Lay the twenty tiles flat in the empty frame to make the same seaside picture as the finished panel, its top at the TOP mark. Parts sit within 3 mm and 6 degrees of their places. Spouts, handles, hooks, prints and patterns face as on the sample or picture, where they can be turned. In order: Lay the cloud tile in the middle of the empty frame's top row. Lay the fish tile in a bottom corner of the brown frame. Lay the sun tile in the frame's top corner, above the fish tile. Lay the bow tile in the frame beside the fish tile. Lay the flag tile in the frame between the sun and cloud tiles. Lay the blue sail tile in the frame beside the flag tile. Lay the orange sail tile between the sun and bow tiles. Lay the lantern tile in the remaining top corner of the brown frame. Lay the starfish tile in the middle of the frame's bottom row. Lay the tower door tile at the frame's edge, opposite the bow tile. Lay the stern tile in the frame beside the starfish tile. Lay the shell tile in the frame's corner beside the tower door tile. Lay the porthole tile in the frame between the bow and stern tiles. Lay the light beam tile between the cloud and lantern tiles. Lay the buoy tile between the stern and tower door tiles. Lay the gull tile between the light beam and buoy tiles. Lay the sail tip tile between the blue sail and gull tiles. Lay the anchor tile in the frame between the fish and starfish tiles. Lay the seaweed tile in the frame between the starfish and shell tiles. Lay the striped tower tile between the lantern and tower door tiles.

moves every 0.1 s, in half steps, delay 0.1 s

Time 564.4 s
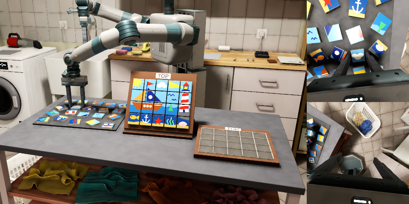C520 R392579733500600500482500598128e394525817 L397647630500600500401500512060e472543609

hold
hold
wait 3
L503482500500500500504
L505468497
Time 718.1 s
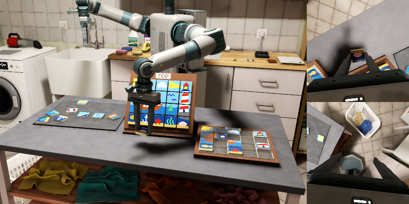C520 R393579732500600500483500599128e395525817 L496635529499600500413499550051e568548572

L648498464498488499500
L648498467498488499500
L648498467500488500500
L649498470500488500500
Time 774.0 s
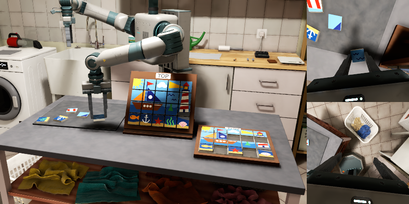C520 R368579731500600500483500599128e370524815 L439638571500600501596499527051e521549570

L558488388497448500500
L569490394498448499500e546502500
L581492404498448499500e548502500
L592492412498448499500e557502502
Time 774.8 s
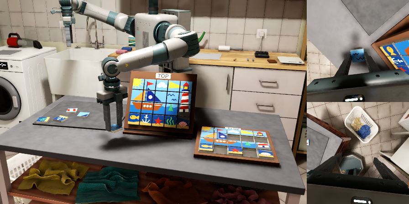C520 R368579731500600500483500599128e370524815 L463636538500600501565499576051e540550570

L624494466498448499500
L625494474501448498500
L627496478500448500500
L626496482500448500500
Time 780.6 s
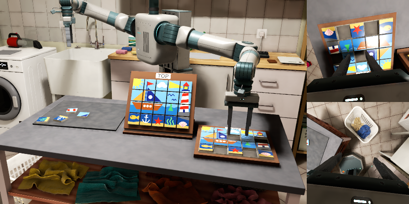C520 R368579731500600500483500599128e370524815 L588637531500600500402500519060e614567613

L356486486500498500500e450488440
L353488489e446488439
L354490494499498502500e445488441
L355490500499498502500e442482441
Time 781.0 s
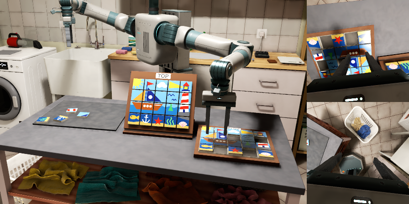C520 R368579731500600500483500598128e370524815 L564636528501600500402501518060e606565604

L354492507e439480442
L354492514500498503500e438482446
L353492519500498503500
L353492521
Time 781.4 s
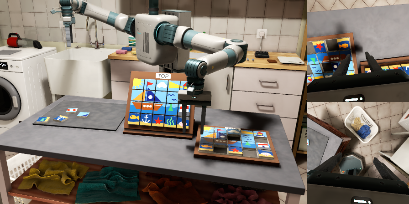C520 R368579731500600500483500599128e370524815 L541635528500600500401500516060e597562594

L355494523500496500500
L356496524
L355496523
L355496523
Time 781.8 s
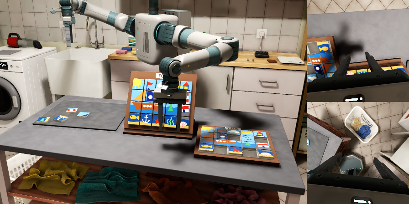C520 R368579731500600500483500599128e370524815 L517634532501600500401501514060e585558585

L355496523500498503500
L355496523
L355496526e384472459
L357496530500498500500
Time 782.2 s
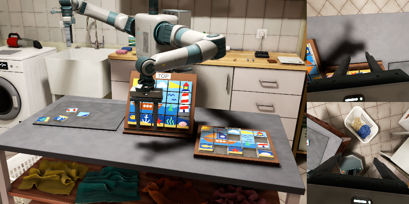C520 R368579731500600500483500599128e370524815 L493634535500600500401500514060e568554577

L357496535
L360498545499498502500
L366500557499498502500
L370500568e393488487
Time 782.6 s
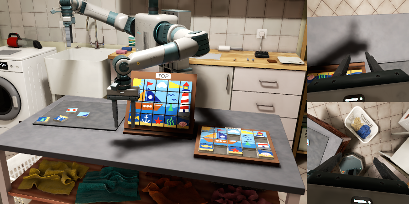C520 R368579731500600500483500599128e370524815 L469634540501600500401501513060e549550572

L378500580500498500500e392486491
L384500589500498500500e394486495
L391500600e406490500
L397502607500498503500e406490502
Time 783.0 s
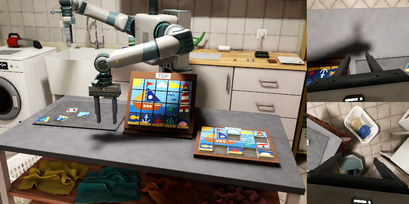C520 R368579731500600500483500599128e370524815 L449635553501600500401501511060e532548570

L407504615
L411504619502496501500
L416506622
L420506623e404498516
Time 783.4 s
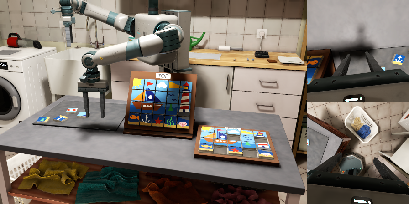C520 R368579731500600500483500599128e370524815 L433636571500600500400500510060e518546570

L422510624e400496520
L426512623500498500500
L432514615
L442514599
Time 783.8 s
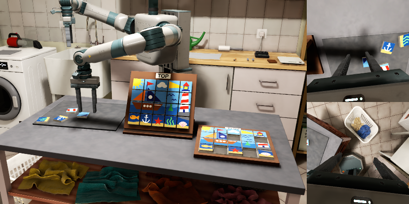C520 R368579731500600500483500599128e370524815 L420637591501600500400501509060e502546573

L456516572500498503500
L470516550
L485514526
L494508513
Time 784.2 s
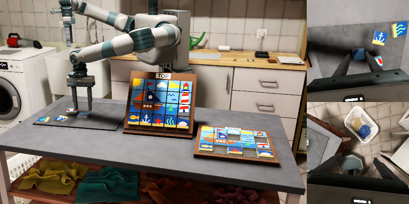C520 R367579731500600500483500599128e370524815 L413640603500600499400500508060e491547577

hold
hold
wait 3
L504498498
hold
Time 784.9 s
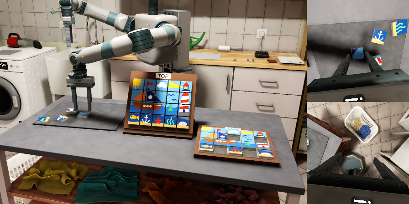C520 R368579731500600500483500599128e370524815 L412641604500600500400500508060e489548577

hold
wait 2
L500508500
L501518498
L501526498
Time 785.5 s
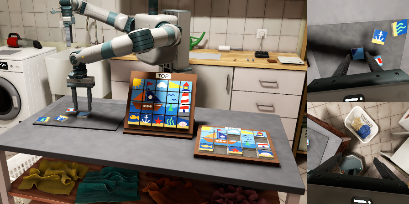C520 R368579731500600500483500599128e370524815 L412641603500600500400500507060e490548577

L503526500500502500500
L502522501
L502516501e489504504
L502508501500500500500e489500504
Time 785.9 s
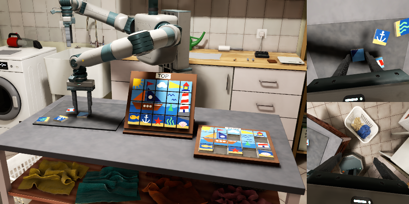C520 R368579731500600500483500599128e370524815 L412646603500600500400500508060e489551577

hold
hold
L503498500500500500484
hold
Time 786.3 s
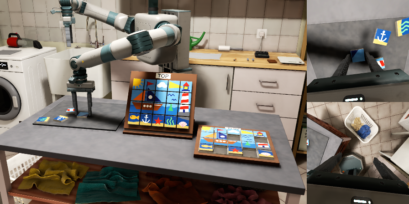C520 R368579731500600500483500599128e370524815 L412647603500600500400500508060e488550577

hold
hold
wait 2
L500482500500500500504
L502468497
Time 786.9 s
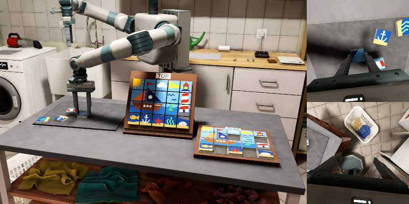C520 R368579731500600500483500599128e370524815 L412647603500600500400500508051e488550577

L516456480500506500500
L532458456500512500500
L550466430500522500500
L565472408500528500500
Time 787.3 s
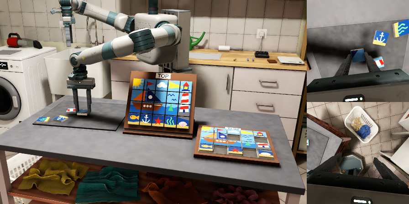C520 R367579731500600500483500599128e370524815 L414642601500600500401500511051e492548576

L574478393500530500500e590492477
L581482385500532500500
L583486382500532500500
L584486380500532500500
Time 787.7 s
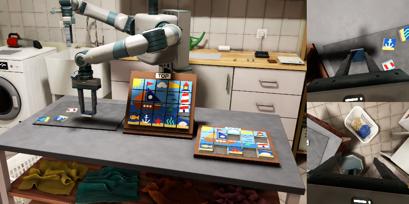C520 R368579731500600500483500599128e370524815 L425638584500600500404500527051e506547572

L587488383498532499500e583506489
L590490383498532499500e577504492
L595492386498534499500e575504495
L600494390500534500500e578508498
